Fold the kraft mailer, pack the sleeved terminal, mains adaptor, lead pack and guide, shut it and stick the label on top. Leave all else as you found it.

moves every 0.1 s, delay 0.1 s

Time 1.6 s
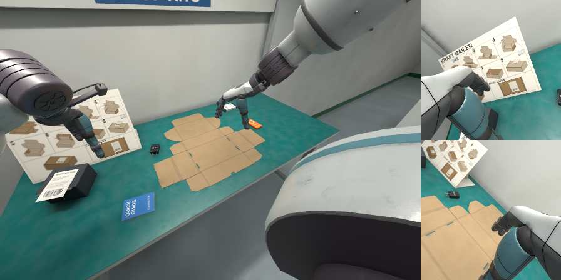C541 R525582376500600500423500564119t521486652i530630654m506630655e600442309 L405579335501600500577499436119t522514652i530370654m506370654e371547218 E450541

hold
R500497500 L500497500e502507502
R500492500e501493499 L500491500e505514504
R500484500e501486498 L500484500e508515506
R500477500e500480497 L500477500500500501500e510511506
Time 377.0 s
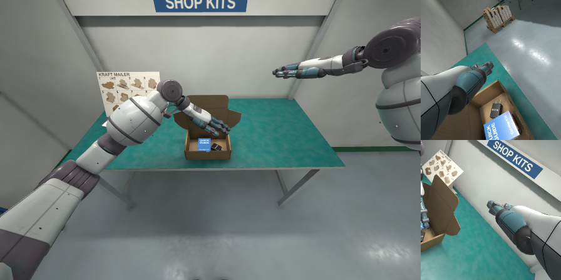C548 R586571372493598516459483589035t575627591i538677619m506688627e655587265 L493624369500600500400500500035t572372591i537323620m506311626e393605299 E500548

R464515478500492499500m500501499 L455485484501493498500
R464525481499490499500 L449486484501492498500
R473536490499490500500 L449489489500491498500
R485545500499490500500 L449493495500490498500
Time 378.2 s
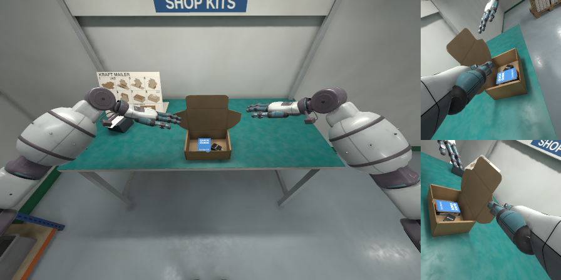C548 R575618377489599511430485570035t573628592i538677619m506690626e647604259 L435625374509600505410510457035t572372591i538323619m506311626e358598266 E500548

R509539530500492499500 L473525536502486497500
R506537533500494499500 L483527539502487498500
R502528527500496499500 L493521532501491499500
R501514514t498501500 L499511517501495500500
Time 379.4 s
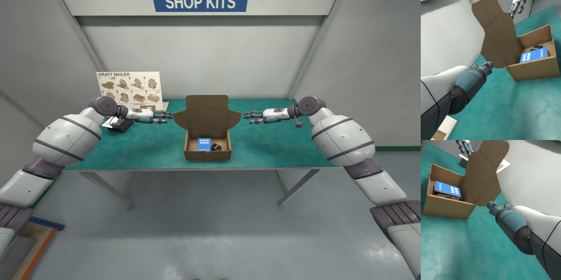C548 R578636392489599509422486561036t575627592i538677619m506690626e638609269 L425637391511599509422514439035t572372591i538323619m506311626e362603268 E500548

R500500501t498501500
Rt500500499
Rt501500500
R498500501500499500500t499500500 L502500502500502500500
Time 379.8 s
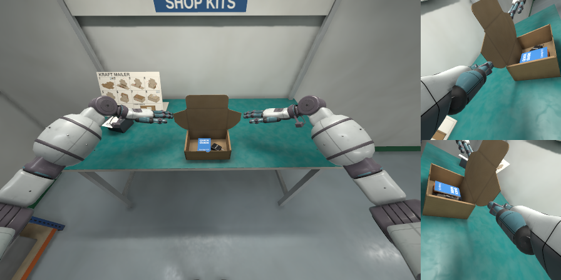C548 R578636392489599509422486561036t573628592i538677619m506690626e638609269 L425637391511599509422514439035t572372591i538323619m506311626e363603268 E500548

R490499510500492500500 L508499509500508500500
R481499520500485500500 L515499518500515500500
R476500526500481500500 L519499525500519500500
R475501525499481500500 L520501524499519500500
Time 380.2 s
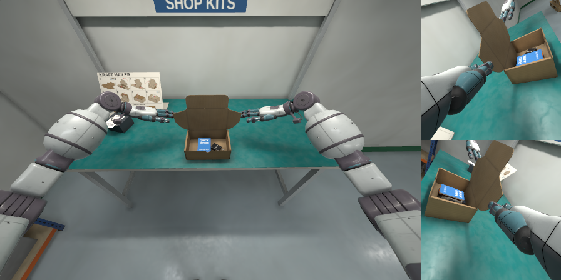C547 R573636398488599507414486549036t572628592i538677619m506690626e633609277 L429636396512599507414514451035t572372591i538323619m506311626e367603275 E500548

R475499519500484500500 L522499517500515501500
R474497511500488499500 L524498508500510501500
R474498504500491499500 L526498503500508500500
R474498501500494500500 L526499501500505500500
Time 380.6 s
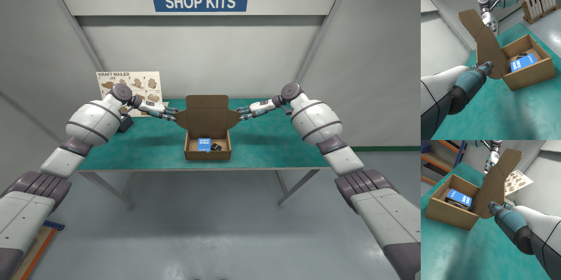C548 R562636404487599504405486529036t572628592i538677619m506690626e622606291 L439636402513599504406514470035t572372591i538323619m506311626e377602288 E500548

R480501497501501501500 L519501497501497499500
R487502492501509502500 L510501491501489498500
R494501486501515502500 L504500485501484497500
R496498483501518503500 L503498482502482497500e479508468
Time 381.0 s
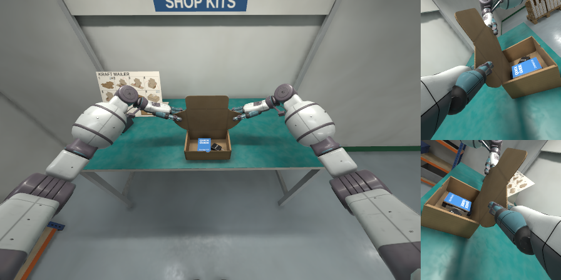C548 R554636402486599505407485534036t572628592i538677619m506690626e619608291 L446637400514599505408515463035t572372591i538323619m506311626e379605287 E500548

R497500482502519503500t499501500i500500501 L503500483502481497500
R497501484502519503500 L504501484502481497500
R495502485502519503500 L505502485502481497500
R494501486502519503500t499501500i500501499 L506501486503481498500
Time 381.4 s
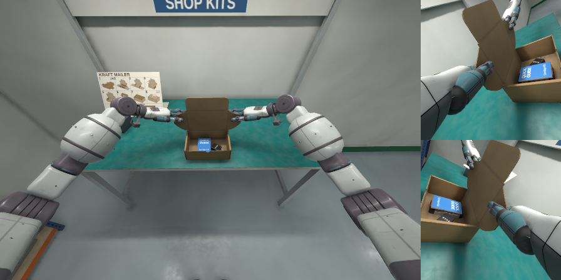C548 R553636396484598511421481558036t574627592i538678620m506690626e625614279 L447637394516598512423520440035t573372591i537323619m506311626e371608275 E500548

R493501485502519502500t499501499 L507500486503481498500t499500500
R492501485502519501500t499501499 L508500485503481499500
R491502485503519501500 L509501486503481499500t497499500
R490502486503519500500e489523479 L510501487503481499500t498499500i501501500
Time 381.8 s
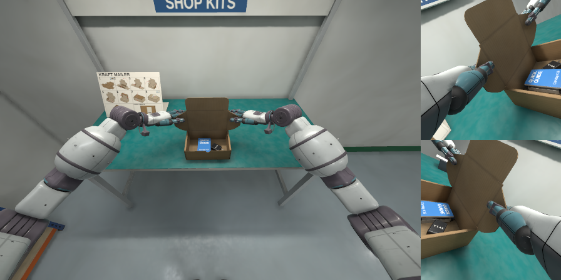C548 R551636390485597518441476577037t576627591i537679618m506690626e628620268 L449637388514597519443524421036t574373592i537323619m506311626e368613264 E500548

R489502487503519500500t498501500i500499500e482526481 L511501488503480499500t497499500
R488501489503519500500t497501500 L511501489503480500500
R488501489503519499500i501500499 L511501490503481501500t496498500
R487501489503519499500t497501500i501499500 L512501490503481501500
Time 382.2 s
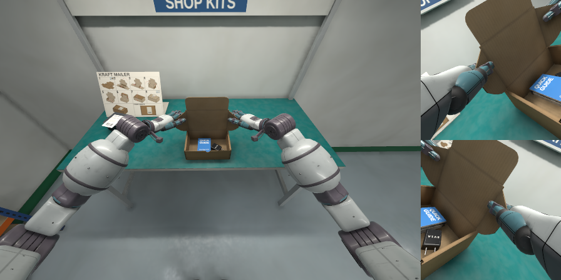C548 R547636385488596526465472589036t574628591i537677619m506690626e622630259 L453637383511596526468528410036t574373592i537324619m506311626e373622257 E500548

R486502490503519499500t496501500i501498501 L513501491504480501500
R484502491504519499500t496501500i500498502 L515501491504480501500t497498499
R479501490503519498500i500501499 L521501490503481501500t498499499
R474501489502517498500t496501500 L527501490502483501500
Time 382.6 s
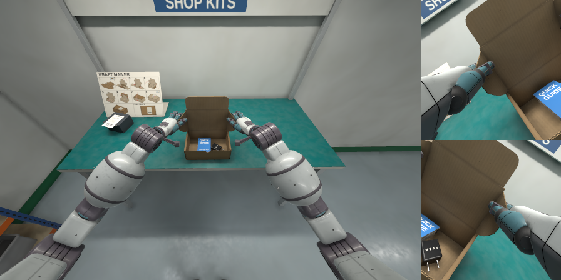C548 R542636381495594533492467594035t571628592i538676620m506690626e608641253 L459637379504594533494533406035t574372592i537323619m506311626e387635252 E500548

R472501492501511498500t499500500i500501500 L527501492501489502500
R476501496t502500500i501501500 L522501497
R484501498500501498500t501500500i501499501 L514501500t501500500i501500501
R493502500500499498500i503498502 L506501501t500500501
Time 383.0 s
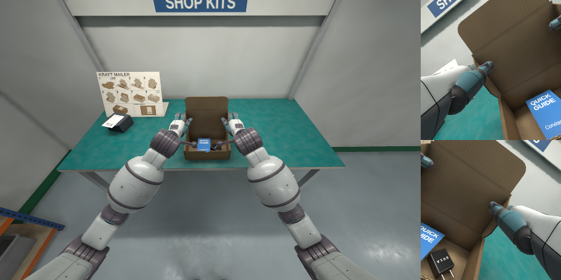C548 R533636379500594534505466594036t573628592i534678618m506690626e592648253 L468636377499594535507535406035t573372591i535324620m506311626e402643253 E500548

R504502501500494498500t499500500 L493502502499506502500t498500501i505500501
R515502503500488497500i506498503 L482503504499512502500t497499500
R524502506500483497500t499501501i506498502 L475503506499517502500t497499500i505501502
R527502509500480498500i504499501 L473502508499520502500t498499500i503500500
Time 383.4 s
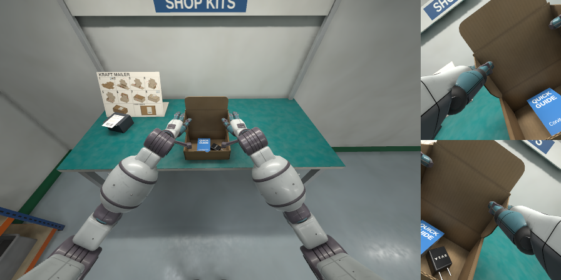C548 R538636380497594535493465594035t573628592i538675621m506690626e601644252 L463637378503594535495535406035t572372592i539323620m506311626e393639251 E500548

R527502511499480499500i503501500 L474500509499521501500i502501501
R526501508499480499500t499500500i502502499 L475500507499520501500t500499500i500503503
R532500496497480499500t501500500i500501499 L469500496497519501500i499501501
R538498486496481499500t499500500i499501499 L464498486496519501500t501500500i498499498
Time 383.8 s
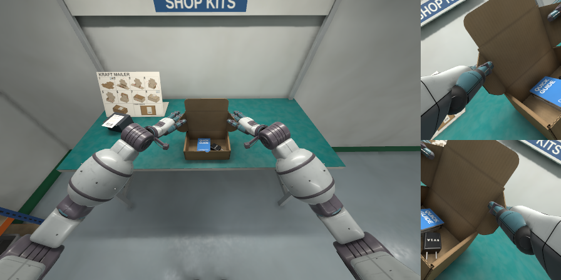C548 R546637382490594532469466589036t573628592i541677620m506690626e618635252 L454637380509594532471534411034t573372592i540325622m506311626e377628251 E500548

R533496492494482499500i498502497 L470495492494519501500t499500500i498498497
R521496505493482498500i498502497 L480495504493519502500
R514497516492482497500i498502497 L485497515492518502500t497499500
R513498519492482497500i499502498 L487499518491518503500t498499500
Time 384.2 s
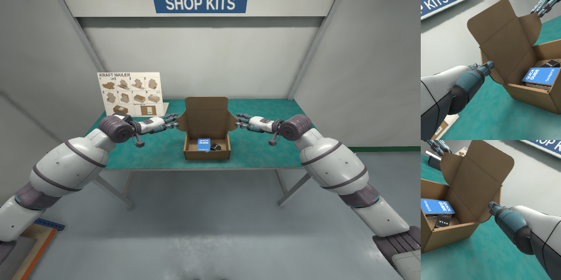C547 R558635381486597520442476578034t572628592i538675623m506690626e639616257 L442635379514597520444524421035t573372592i538323619m506311626e357606255 E500548

R513496517492482498500t499501500i500503496 L488496517492518503500t501500500
R513494515492482498500 L488494514493518503500t501500500
R512494514493482497500t500501500 L488494513493518502500t499500500
R511494515493482497500i500502498 L489495514492518502500t500501500
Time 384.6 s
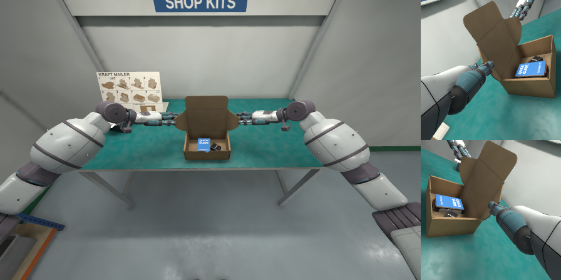C548 R562634386486599507425485564034t572628592i537675622m506690626e639609267 L438634384513599508426515434035t574372592i538323619m506311626e358601264 E500548

R510496516493482497500t501500500i500503496 L489496515492518503500t499500500
R510496515493483497500t500501500 L490496515493516503500
R507497509495490498500t501500500i500502497 L494497509495510502500
R502498503498497499500i500499500
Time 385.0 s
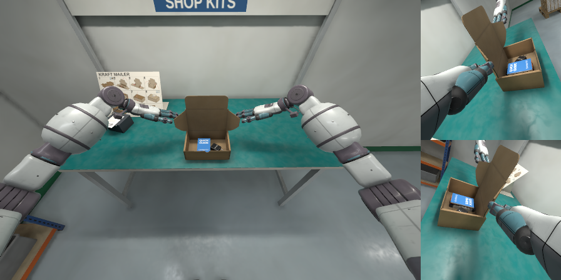C548 R567632391490599495411493544036t574628592i537678619m506690626e634603281 L434632389510599495412507454035t573372592i538323619m506311626e365597277 E500548

Ri500499500
Rt501500500i500499501
R500499500
hold
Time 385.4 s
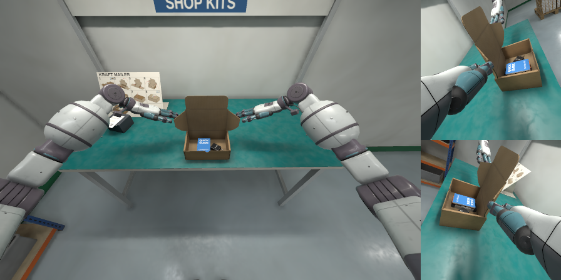C548 R567632392491599494410494544036t576627592i537677619m506690626e632602284 L433632389510599494411506454035t573372592i538323619m506311626e366597280 E500548

R493501506t498501500 L505501508
R480499515499500500500 L515500519499501500500
R471499517 L523499521
R473500511499501500500t500499500 L524501513t499499500
